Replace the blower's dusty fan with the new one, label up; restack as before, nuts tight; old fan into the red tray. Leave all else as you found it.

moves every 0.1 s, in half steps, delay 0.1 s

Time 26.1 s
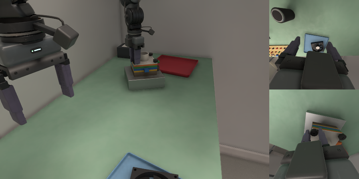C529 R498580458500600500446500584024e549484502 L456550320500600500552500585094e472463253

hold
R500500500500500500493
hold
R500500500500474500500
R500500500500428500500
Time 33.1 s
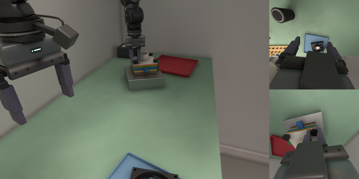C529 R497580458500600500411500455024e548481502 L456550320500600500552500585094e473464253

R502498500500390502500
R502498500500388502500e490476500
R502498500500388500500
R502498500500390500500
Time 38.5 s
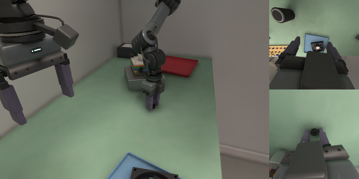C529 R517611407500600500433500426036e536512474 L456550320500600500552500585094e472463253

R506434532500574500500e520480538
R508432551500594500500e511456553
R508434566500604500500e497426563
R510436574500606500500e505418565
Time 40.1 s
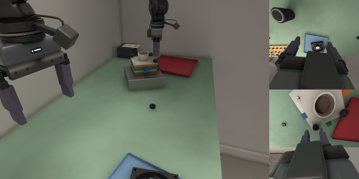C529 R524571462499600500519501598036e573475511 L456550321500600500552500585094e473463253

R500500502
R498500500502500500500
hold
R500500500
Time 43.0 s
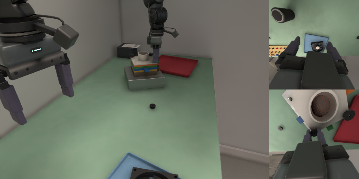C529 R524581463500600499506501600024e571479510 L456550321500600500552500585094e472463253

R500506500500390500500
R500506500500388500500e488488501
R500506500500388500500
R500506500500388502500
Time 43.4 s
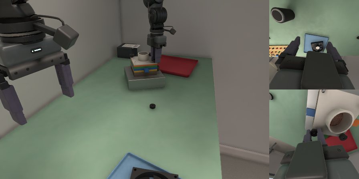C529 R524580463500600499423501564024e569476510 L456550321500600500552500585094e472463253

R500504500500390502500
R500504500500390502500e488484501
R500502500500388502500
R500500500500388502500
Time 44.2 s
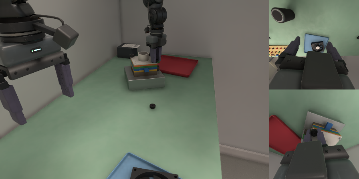C529 R524580463501600500437500422024e564471510 L456550320500600500552500585094e472463253

R500498500499390502500
R500498500498390500500e504498501
R500498500498390500500
R500498500498390500500
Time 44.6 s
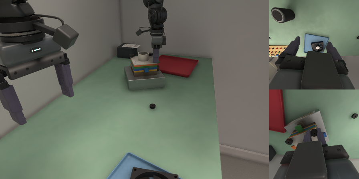C529 R524580463500600501516501401024e563469510 L456550320500600500552500585094e472463253

R500498500498390500500e509502502
R500498500498390500500
R500498500498390500500
R500498500498390499500
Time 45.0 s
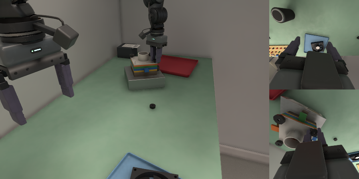C529 R524580463500600500590501456024e563469510 L456550320500600500552500585094e472463253

R500498500498390499500
R500498500500404498500
R500498500500430498500
R500498500500448498500
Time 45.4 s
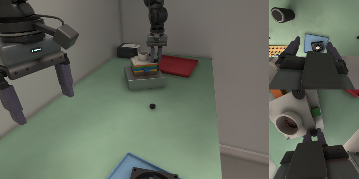C529 R524580463499600500597501525024e561467510 L456550320500600500552500585094e472463253

R500498500500454498500e487488497
R500498498500456498500e458460489
R500498500500468498500e450448489
hold
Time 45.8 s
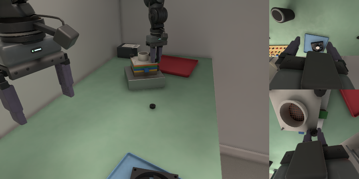C529 R524580463499600500585501552024e555460508 L456550321500600500552500585094e472463253

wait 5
R500496500
hold
hold
R500500500500500500500
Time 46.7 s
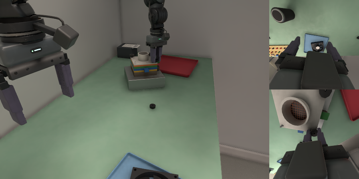C529 R524580463499600500584501554024e555459508 L456550321500600500552500585094e472463253

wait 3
R500500500500500500510
R500500500500500500508
hold
hold
R500500500500508500500
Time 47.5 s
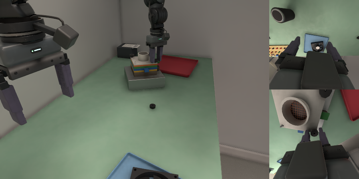C529 R524580463499600500584501554034e555459508 L456550320500600500552500585094e472463253

R500498500500546498500e538538511
R500496500500588498500
R502498501500608500500
R498500500500610500500
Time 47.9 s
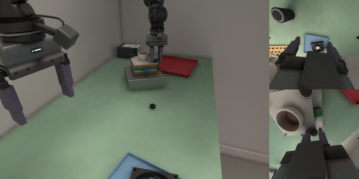C529 R524580463500600499599500490032e561466510 L456550321500600500552500585094e472463253

R500500500500610500500
R500500500500610500500
R500500500500610500500
R500500500500610500500
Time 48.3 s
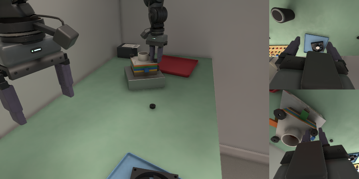C529 R524580463500600499567500425032e565470510 L456550321500600500552500585094e472463253

R500500500500610498500e506510501
R500500500500610498500
R498500500500610500500
R502500500500608500500
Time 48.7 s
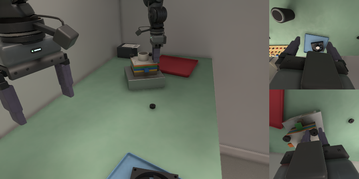C529 R524580463500600499488499401032e567473510 L456550320500600500552500585094e472463253

R502500500500608500500e505510497
R500500500500610500500
R498500500500610498500
R500500500500610498500
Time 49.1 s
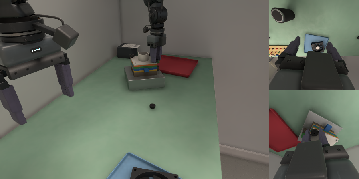C529 R524580463500600499418500443032e569476510 L456550321500600500552500585094e472463253

R500500500500610500500e506508499
R500500500500610500500
R500500500500610500500
R500500500500610498500e498502499
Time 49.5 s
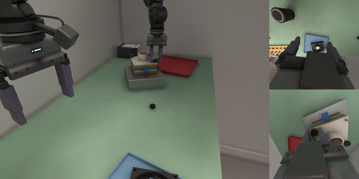C529 R524580463500600499406500533032e571478510 L456550320500600500552500585094e472463253

R500500500500610498500
R498500500500610500500
R501502498500610500500e506510499
R500500500500610500500
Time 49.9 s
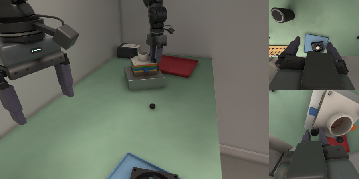C529 R524580462500600500453500588032e572479510 L456550320500600500552500585094e472463253

R500500500500610498500
R502500500500602498500
R500500500500562500500
R500500502500522500500
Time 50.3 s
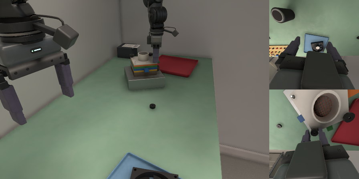C529 R524580463500600500521500598032e573482509 L456550320500600500552500585094e472463253

hold
hold
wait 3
R500502500
Re494492501
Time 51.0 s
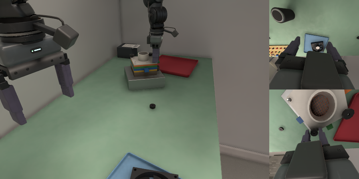C529 R524580463500600499521501598032e574482509 L456550321500600500552500585094e472463253

hold
hold
hold
R500500500500500500488
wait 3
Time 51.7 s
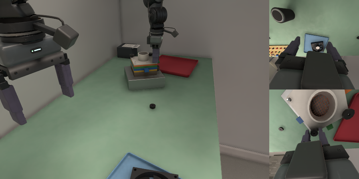C529 R524580463500600499521501598032e573481509 L456550321500600500552500585094e472463253

hold
hold
R500500500500474500500
R500500500500430500493
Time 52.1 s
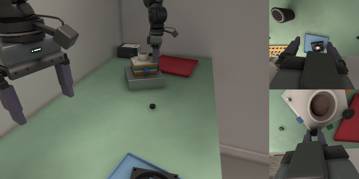C529 R524580463500600499513501599024e573481509 L456550320500600500552500585094e472463253

R500500500500400502504
R500498500500392502500
R500498500500390502500e492486502
R500498500500390502500
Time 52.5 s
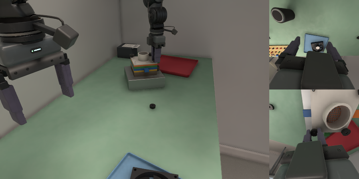C529 R524580463500600500438500579024e571479510 L456550320500600500552500585094e472463253

R500498498500390502500
R500498498500390502500
R500498498499390502500e492486500
R500498498499390502500
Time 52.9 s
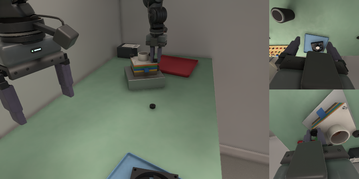C529 R524580463500600500401500517024e569477510 L456550321500600500552500585094e472463253

R500498498499390502500
R501498498498390500500
R501498498498390500500e492484502
R501498498498390500500
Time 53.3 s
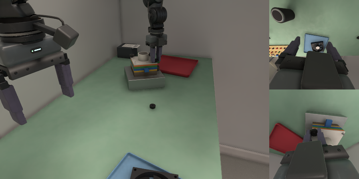C529 R524580463500600500422500437024e567474510 L456550321500600500552500585094e472463253

R501498498498390500500
R502498500498390500500e494482501
R502498500498390500500
R502498500498390500500
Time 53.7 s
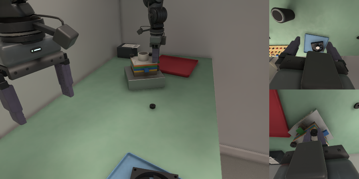C529 R524580463500600500495500400024e565471510 L456550321500600500552500585094e472463253

R502498500498390500500
R502498500498390500500e492482500
R502498500498390500500e498490500
R502498500500390500500e504504499
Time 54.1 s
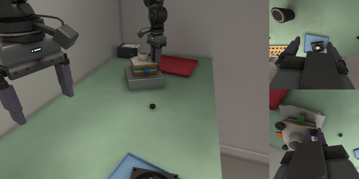C529 R524580463500600500572500430024e563469510 L456550321500600500552500585094e472463253

R502498500500390500500
R502498500500390500500
R500498500500406500500
R500498500500436500500
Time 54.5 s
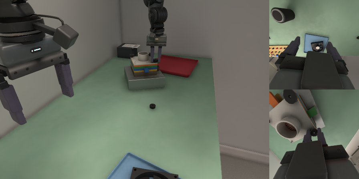C529 R524580462500600500600500506024e562468510 L456550321500600500552500585094e472463253

R500498500500456500500
R500498500500462500500e491490498
R500498500500462500500e485482497
R500498498500462500500e456454490
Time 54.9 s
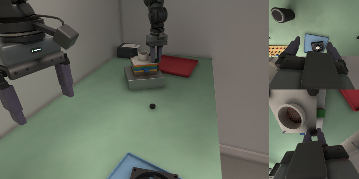C529 R524580462500600500591500540024e560465510 L456550321500600500552500585094e472463253

R500498500500474500500e450446489
hold
hold
hold
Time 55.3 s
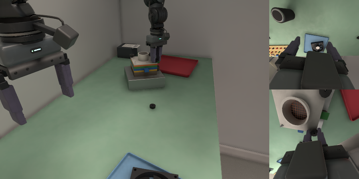C529 R524580463500600500584500554024e554459508 L456550320500600500552500585094e472463253

hold
hold
R500496500
hold
hold
R500496500500500500510
R500496500500500500507
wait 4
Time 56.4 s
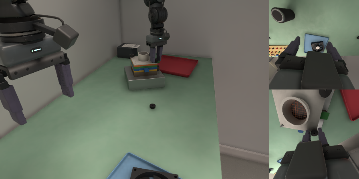C529 R524579462500600500584500554034e554458508 L456550321500600500552500585094e472463253

R500500500500514500500e510508506
R500500500500556500500e540542511
R500502500500596498500e550558513
R502502501500610498500e541548507
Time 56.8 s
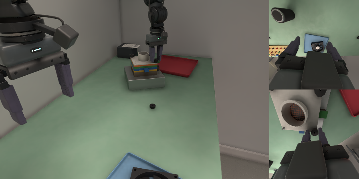C529 R524579462500600500596500527031e561466510 L456551321500600500552500585094e472463253

R499500502500610500500
R500500502500612500500
R500500500500612500500
R500500500500610500500
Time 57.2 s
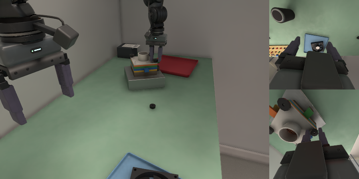C529 R524579463500600499577500436031e566471510 L456550321500600500552500585094e472463253

R500500500500610500500
R500500500500612500500e504506499
R500500498500612498500
R498500500500612498500
